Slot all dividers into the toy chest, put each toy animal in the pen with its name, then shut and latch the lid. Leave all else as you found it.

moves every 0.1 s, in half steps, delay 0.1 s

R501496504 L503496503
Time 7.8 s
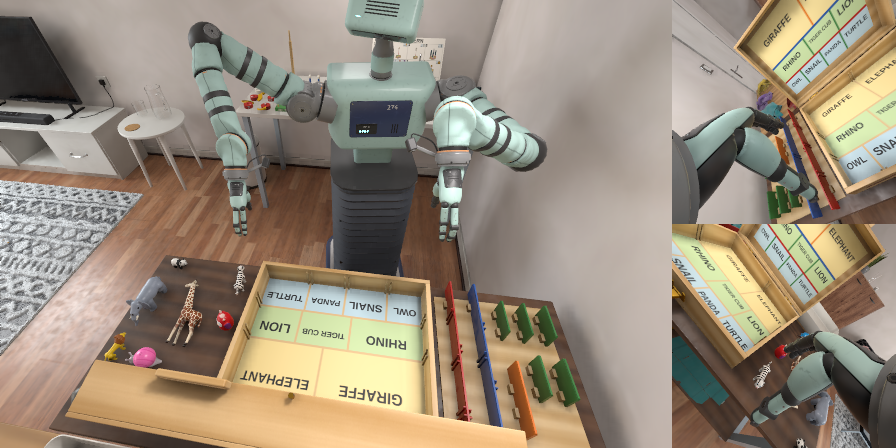C546 R435655403500600500501500400081t513490603i518589604m503590605e414563479 L553619365500600500499500600081t513510603i518411604m503410605e615609414

L501496502
L498496501498500501500
L495492495494502502500e498498499
L489488491488504503500e500490500
L484484486484506502500e500486500
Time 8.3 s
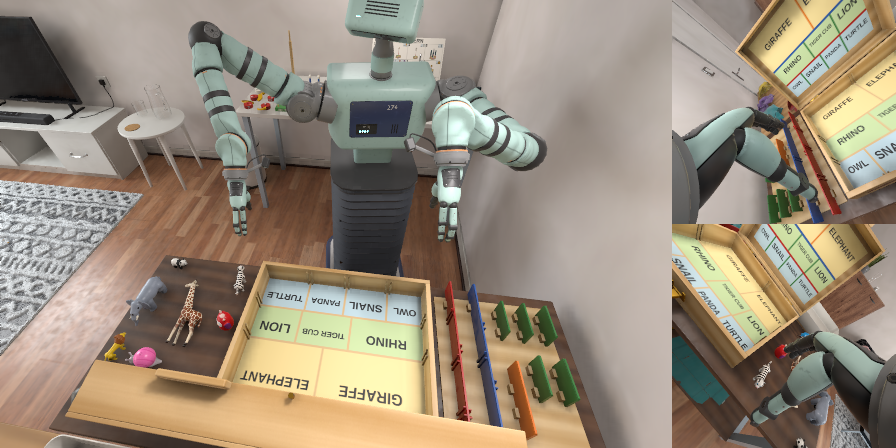C546 R435655403500600500501500400081t513490603i518589604m503590605e414563479 L552618364499600497500503600081t513510603i518411604m503410605e615608414

L477480479480508502500e498484499
L472476475473512501500e498484499
L470468469467518501500e500480500
L469460465457524496500e502478501
L469452463449530488500e505478503
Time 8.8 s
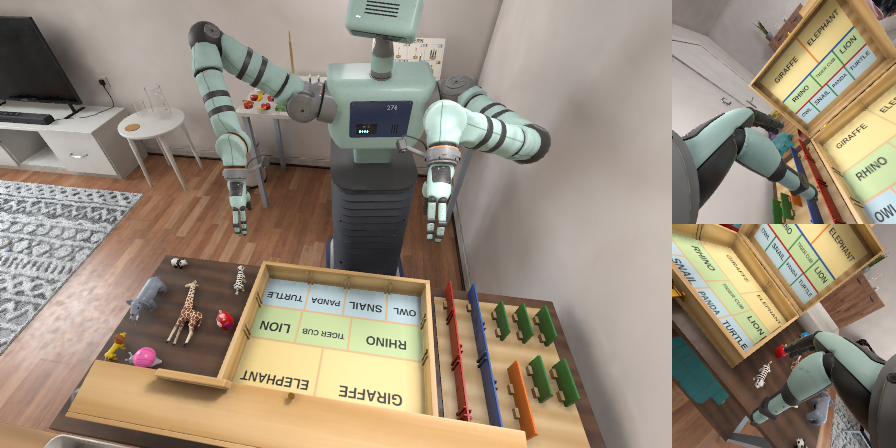C546 R435655403500600500501500400081t513490603i518589604m503590605e414563479 L544612356498596473512527595081t513510603i518411604m503410605e614603414

L467446464440536480500e507478504
L464442469431544470500e510480506
L459438480423550457500e512480507
L453442497418554444500e515480508
L449452517414558433500e517478510
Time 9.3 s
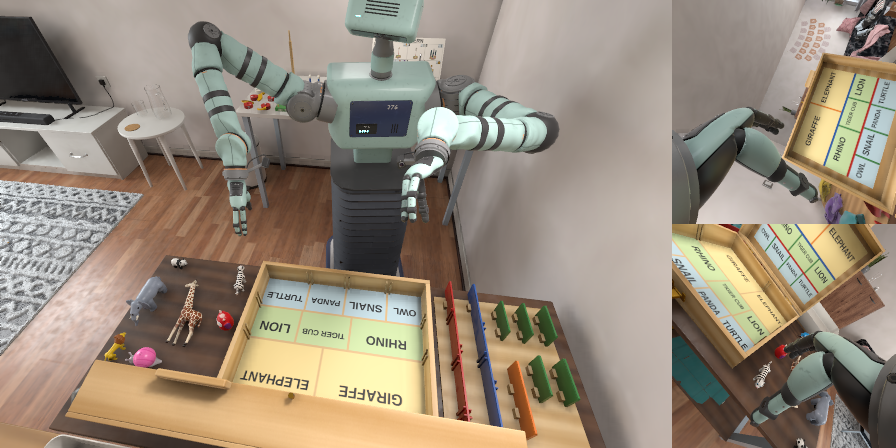C546 R435655403500600500501500400081t513490603i518589604m503590605e414563479 L534597346501568427553562558081t513510603i518411604m503410605e616596415

L444468537412562423500e517480510
L443496554409564416500e520482511
L447526569407566408500e518480512
L460560580408568402500e516478512
L482594582412570396500
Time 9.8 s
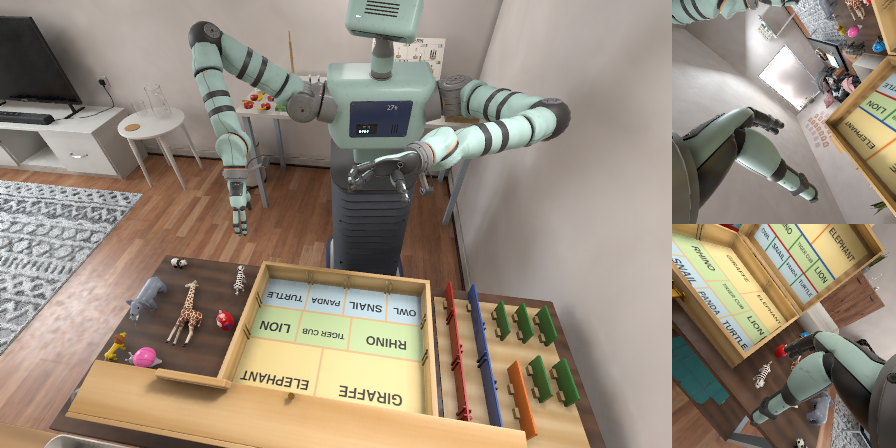C546 R435655403500600500501500400081t513490603i518589604m503590605e414563479 L516593358465492407594499465081t513510603i518411604m503410605e621589418

L511622576417570392500
L542640567423572391500
L576648555436570391500e515482517
L610644542447568393500e515478515
L635632528457564394500e515480515
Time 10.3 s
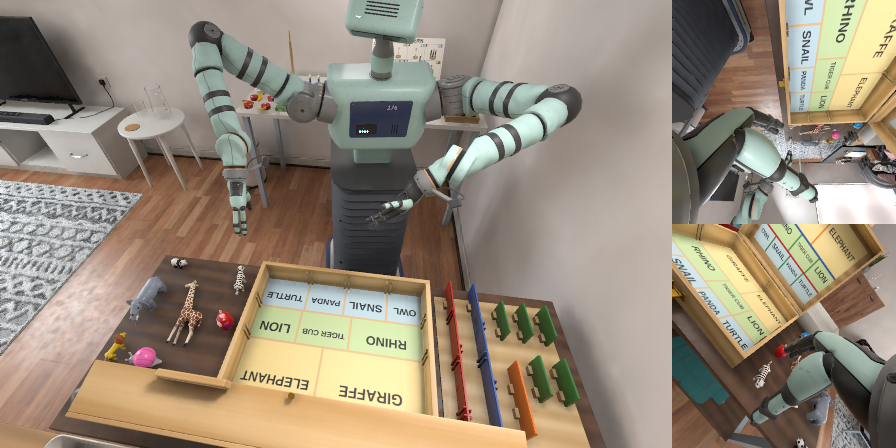C546 R435655403500600500501500400081t513490603i518589604m503590605e414563479 L522626377412502453520410460081t513510603i518411604m503410605e627584422

L653612519467560397500e510484512
L665588509476554401500e510484512
L666562505484546407500e505482511
L659540503492536415500e505482511
L648520502497528422500e504492507
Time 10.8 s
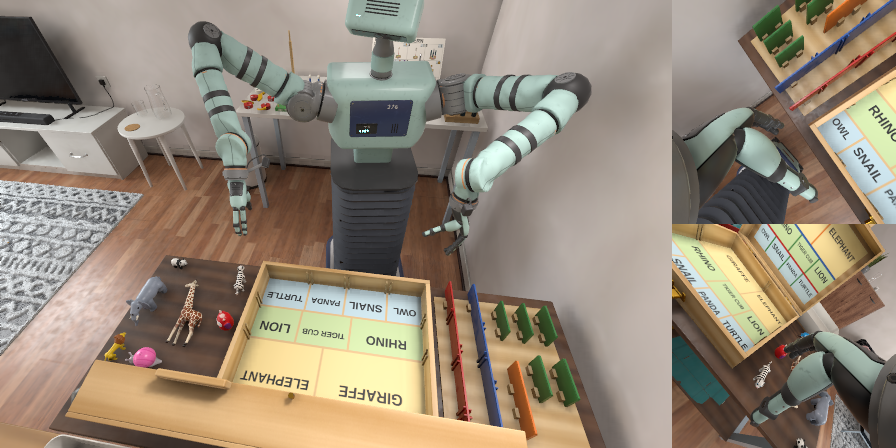C546 R435655404500600500501500400081t513490603i518589604m503590605e414563479 L569658382437577491422437506081t513510603i518411604m503410605e631579427

L634504502499522430500e504490507
L614494505502516441500e502490506
L593488507503512451500e501494504
L574488506501508460500e501498502
L555486505501506468500e498496501
